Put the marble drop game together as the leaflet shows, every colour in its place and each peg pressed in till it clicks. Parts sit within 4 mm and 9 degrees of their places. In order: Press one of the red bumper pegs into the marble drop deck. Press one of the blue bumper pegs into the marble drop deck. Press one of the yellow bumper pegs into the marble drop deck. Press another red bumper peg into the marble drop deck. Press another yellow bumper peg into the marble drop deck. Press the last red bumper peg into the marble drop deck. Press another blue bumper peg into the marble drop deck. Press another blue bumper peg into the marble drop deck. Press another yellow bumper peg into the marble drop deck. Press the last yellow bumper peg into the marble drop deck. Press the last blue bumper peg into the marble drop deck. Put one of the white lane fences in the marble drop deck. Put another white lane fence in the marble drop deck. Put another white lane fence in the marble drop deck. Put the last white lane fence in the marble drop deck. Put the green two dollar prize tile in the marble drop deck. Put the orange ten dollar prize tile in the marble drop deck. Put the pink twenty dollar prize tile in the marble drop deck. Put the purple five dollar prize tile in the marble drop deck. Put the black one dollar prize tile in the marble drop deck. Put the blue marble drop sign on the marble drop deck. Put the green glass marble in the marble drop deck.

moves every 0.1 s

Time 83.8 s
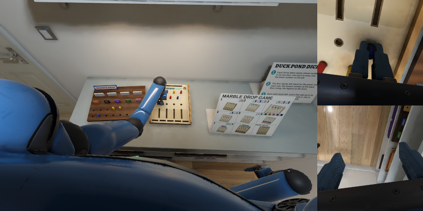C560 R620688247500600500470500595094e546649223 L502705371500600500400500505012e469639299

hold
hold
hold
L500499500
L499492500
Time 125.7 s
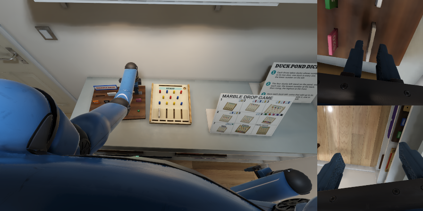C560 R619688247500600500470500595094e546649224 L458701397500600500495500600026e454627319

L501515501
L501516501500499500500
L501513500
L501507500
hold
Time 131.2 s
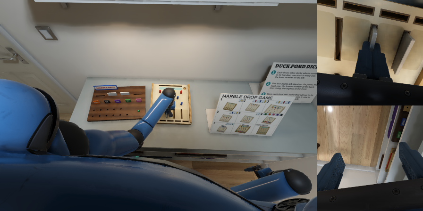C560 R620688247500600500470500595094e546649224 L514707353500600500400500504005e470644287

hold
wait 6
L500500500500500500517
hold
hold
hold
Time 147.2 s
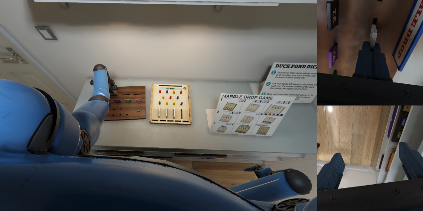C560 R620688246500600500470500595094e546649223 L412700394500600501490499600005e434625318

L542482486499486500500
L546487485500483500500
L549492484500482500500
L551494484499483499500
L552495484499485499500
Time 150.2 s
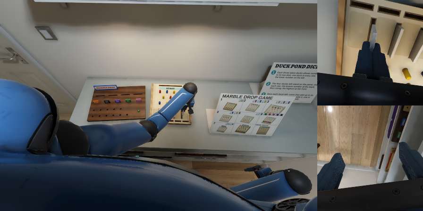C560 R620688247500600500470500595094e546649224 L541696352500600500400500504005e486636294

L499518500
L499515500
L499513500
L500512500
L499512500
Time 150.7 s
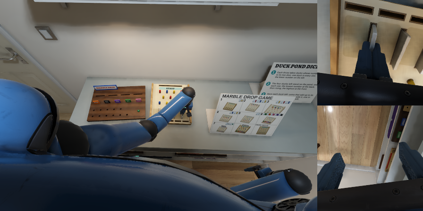C560 R619688247500600500470500595094e546649223 L541705351500600500400500504005e486635294

L499511500
L499507500
hold
hold
L500500500500500500500
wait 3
L500500500500500500517
hold
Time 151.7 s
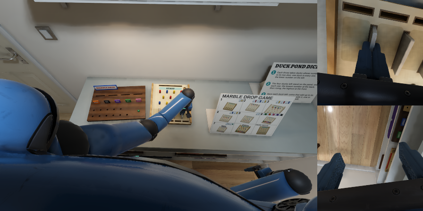C560 R619688247500600500470500595094e546649223 L541707352500600500400500504005e487635295

hold
hold
hold
hold
L499495500
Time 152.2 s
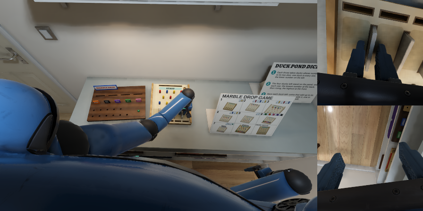C560 R619688247500600500470500595094e546649223 L541707351500600500400500504022e487635295

L498485500
L492478502500502500504
L480480505500509500500
L467486509500514500500
L459492511500517500500
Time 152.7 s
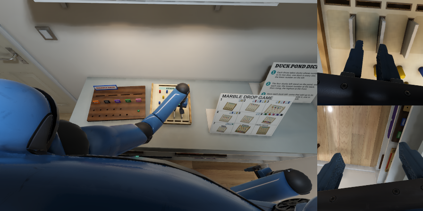C560 R619688247500600500470500595094e546649224 L530698355501600500402501519026e481638293

L455495513500518501500
L453496513500519501500
L454496513500519500500
L456497512500519500500
L460498511500519501500
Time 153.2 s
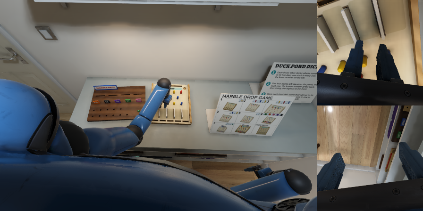C560 R620688247500600500470500595094e546649223 L506696361501600500415501553026e469642291

L466500509500518501500
L468500509501518501500
L466501510501519500500
L462502510500519500500
L456502512500518501500
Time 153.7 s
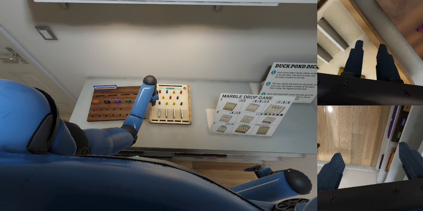C560 R619688247500600500470500595094e546649223 L486697367501600500439500579026e463644291

L452503513500518501500
L450504514500518500500
L450504514500518500500
L453503513500518501500
L455503513501518501500
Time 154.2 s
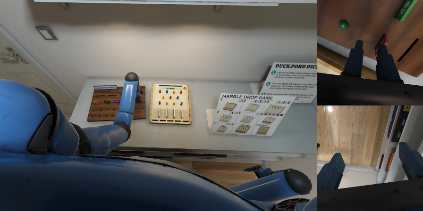C560 R620688247500600500470500595094e546649223 L459699374500600500469500595026e455643294

L455503513501517500500
L459504511500516500500
L468504509500514501500
L479503506500511501500
L490502502
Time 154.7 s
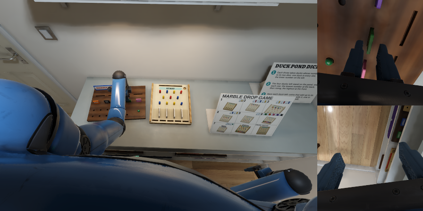C560 R620688246500600500470500595094e546649223 L442701379501600500494501600026e449640300

hold
L501499500501500500500
L501499500
hold
L500503500
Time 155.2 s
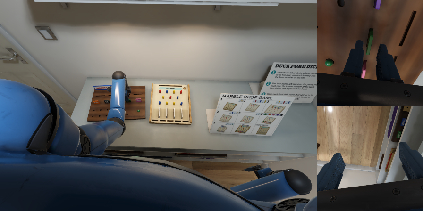C560 R620688247500600500470500595094e546649223 L442701379501600501495500600026e448640299

L500511500
L501517499499501501500
L501517499
L500513500
L500507500
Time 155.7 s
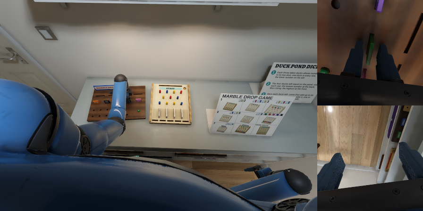C560 R619688246500600500470500595094e546649223 L442709379500600499496501600026e448640300

hold
hold
L500499499500500500474
hold
hold
hold
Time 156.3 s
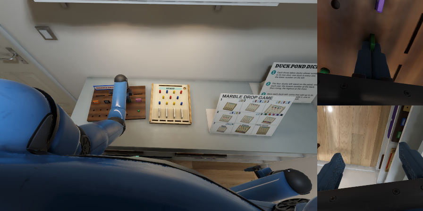C560 R619688247500600500470500595094e546649223 L442709379500600500496500600005e449640300

hold
L500500500
L500496500
L501486499
L506479495
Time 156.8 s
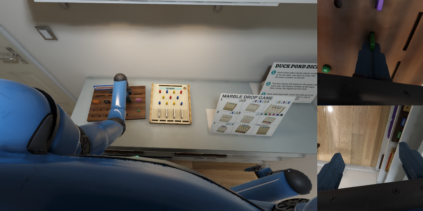C560 R620688246500600500470500595094e546649223 L442705379500600500495500600005e449640300

L518478486500501500500
L529482478
L536488472500502500500
L539493469
L539495469499502499500
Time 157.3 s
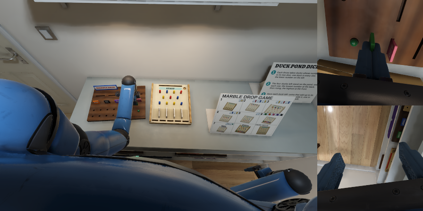C560 R619688247500600500470500595094e546649224 L460697365499600500498500600005e453645287

L539496470499502499500
L539496470500502500500
L539495470500502500500
L539495469499502499500
L539496470499502499500
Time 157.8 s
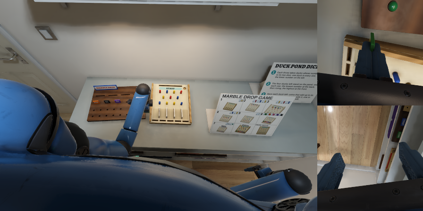C560 R619688247500600500470500595094e546649223 L481695349499600500502500600005e457648275

L538498471500502500500
L532502475500502500500
L520508484
L510511492
hold
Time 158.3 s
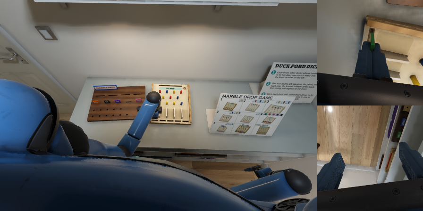C560 R619688247500600500470500595094e546649223 L493698339499600500504500600005e457649269

hold
hold
hold
L502507501500500499500
L503513501
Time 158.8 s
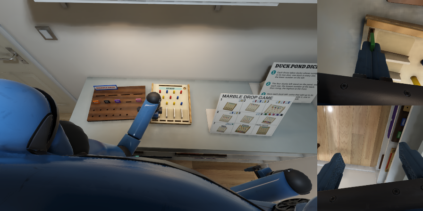C560 R619688247500600500470500595094e546649224 L494700340500600500504500600005e457649269

L502513500
L500511500
L500511500
L500512500
L500512500
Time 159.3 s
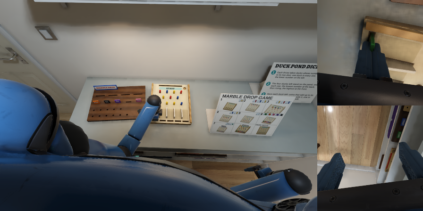C560 R620688247500600500470500595094e546649223 L494706340500600500504500600005e457649269

L500511500
L500506500
hold
hold
L500500500
hold
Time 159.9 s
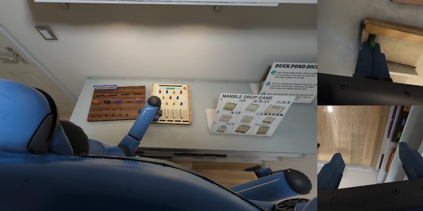C560 R620688247500600500470500595094e546649224 L494708340500600500504500600005e457649269

hold
hold
L500500500500500500517
hold
hold
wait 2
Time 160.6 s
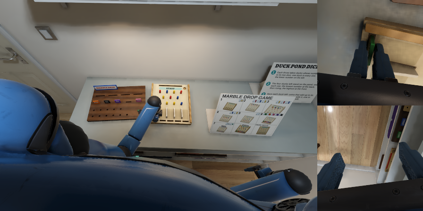C560 R619688247500600500470500595094e546649223 L494708340500600500504500600021e457649269

hold
L500499500
L500491500
L499481500500500500504
L487479504
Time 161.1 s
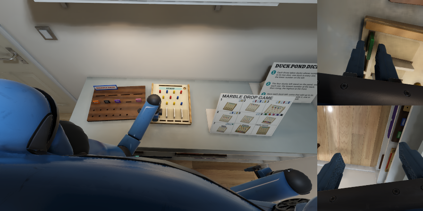C560 R619688247500600500470500595094e546649223 L493703340500600500504500600022e457649269

L471482509500499500500
L459489513
L453497516500499500500
L451501517500499500500
L450501517500499500500
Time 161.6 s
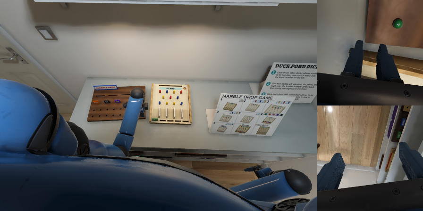C560 R620688247500600500470500595094e546649223 L470699348501600500502500600026e455649269

L450501517500499501500
L449500517500499501500
L449500516500499501500
L450501517501499501500
L450501517501499501500
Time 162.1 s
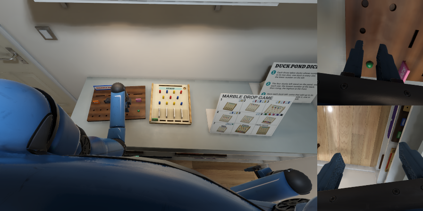C560 R620688247500600500470500595094e546649223 L442700357501600500500500600026e451648277

L449501517500499501500
L449501517500499501500
L450500517500499501500
L450500517500499500500
L450500517500499500500
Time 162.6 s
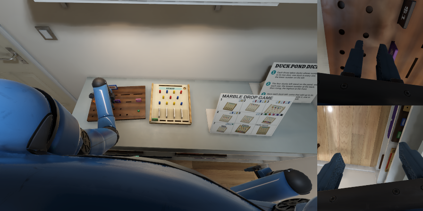C560 R619688247500600500470500595094e546649223 L414700366502600499498501600026e442644290

L450500517500499501500
L450500516500499501500
L450500516501499501500
L452500516501499501500
L462501513
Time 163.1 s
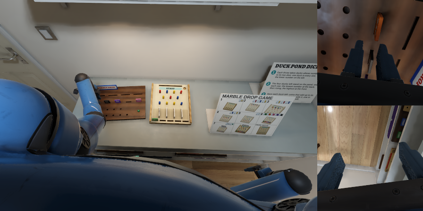C560 R620688247500600500470500595094e546649223 L388701375501600500496500600026e427634304

L474502509500499500500
L486501505
hold
hold
hold
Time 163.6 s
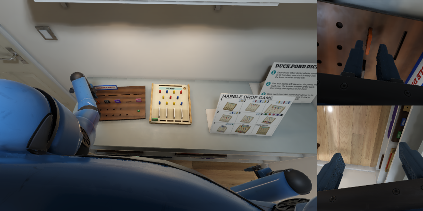C560 R619688247500600500470500595094e546649223 L382701377501600500496500600026e422628309

L500508498501499501500
L499517497
L499519497500499501500
L499514500500500501500
L500508500
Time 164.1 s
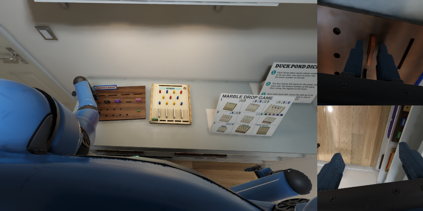C560 R620688247500600500470500595094e546649223 L382709376500600500495500600026e422628309

hold
hold
L500499500500500500474
hold
hold
hold
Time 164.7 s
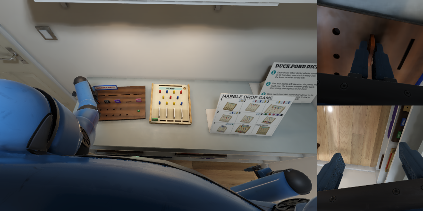C560 R620688247500600500470500595094e546649223 L382709376500600500495500600007e422628310

hold
hold
L501498500
L501488500
L504477499
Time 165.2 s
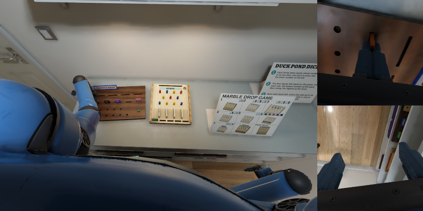C560 R620688246500600500470500595094e546649223 L382705376499600500495500600005e422629309

L517471494
L532471490500501500500
L545480487
L551490485
L553496484499501499500
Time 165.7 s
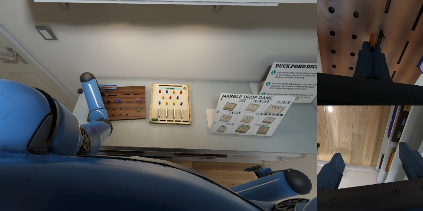C560 R619688247500600500470500595094e546649224 L403694370499600501496499600005e434639298

L553499484499502499500
L552500485
L552500485
L553500484500501499500
L553500484
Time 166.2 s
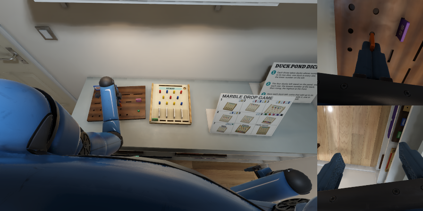C560 R620688247500600500470500595094e546649223 L432694361499600501498499600005e446646284

L553500485500501500500
L553500485500502500500
L552500485
L552500484
L552500484499501499500
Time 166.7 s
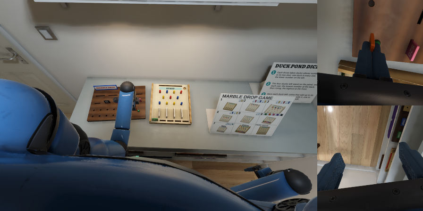C560 R620688247500600500470500595094e546649223 L461694353499600501500499600005e453649275

L553500485
L553500485500501499500
L553500485500502499500
L553500485
L552500485
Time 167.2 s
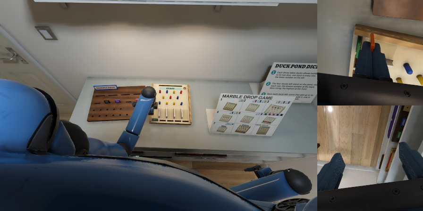C560 R619688247500600500470500595094e546649223 L489694344499600500503500600005e457649272

L551502486500501499500
L547505487
L533509491
L518512495
L507509498
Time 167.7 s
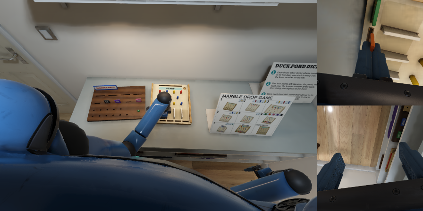C560 R619688247500600500470500595094e546649223 L507698339499600500503500600005e462648273

L501503500500501500500
L500500500
hold
hold
L500505500
L500511499
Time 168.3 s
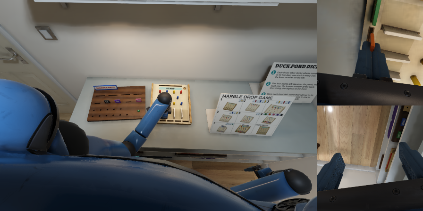C560 R619688247500600500470500595094e546649223 L507699339499600500504500600005e462648274

L500512499
L500510500
L500510500
L500511500
L500512500
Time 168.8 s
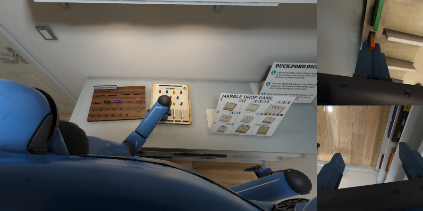C560 R620688247500600500470500595094e546649223 L507706339499600500504500600005e462648273

L500511500
L500507500
hold
hold
L500500500
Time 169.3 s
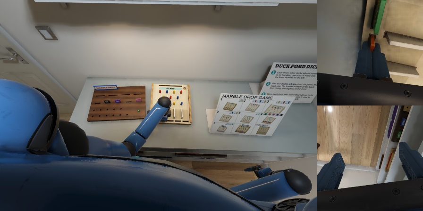C560 R620688247500600500470500595094e546650224 L508708339500600501504499600005e462648273

hold
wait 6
L500500500500500500517
hold
hold
hold
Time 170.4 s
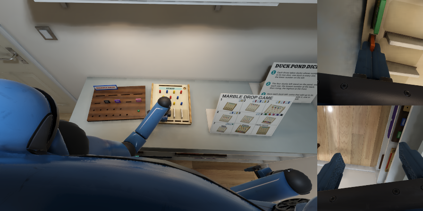C560 R620688247500600500470500595094e546649223 L507708339499600500504500600010e462648273

hold
hold
L500497500
L499487500
L495479504499500500504
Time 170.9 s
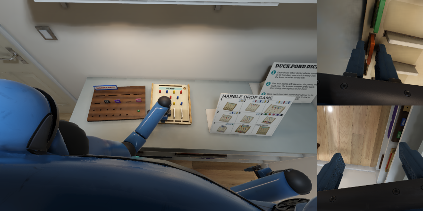C560 R619688247500600500470500595094e546649223 L507706339500600501504499600022e462648273

L483479515499499500500
L471484526500498500500
L464491532500498500500
L461497535500498500500
L460500535500497500500
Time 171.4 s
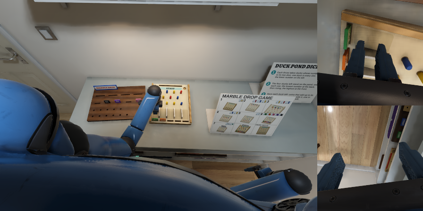C560 R620688247500600500470500595094e546649223 L492699353500600500501500600022e461647280

L461501535500497500500
L461501535500498500500
L461500535501498501500
L461501534501497501500
L464502532
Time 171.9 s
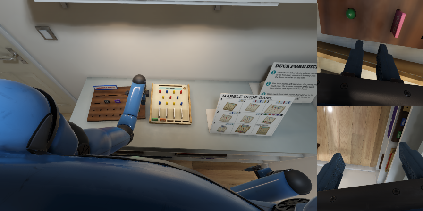C560 R619688247500600500470500595094e546649223 L470700372500600500496500600026e457643293

L473502525500499500500
L482503516500499500500
L491502507
hold
hold
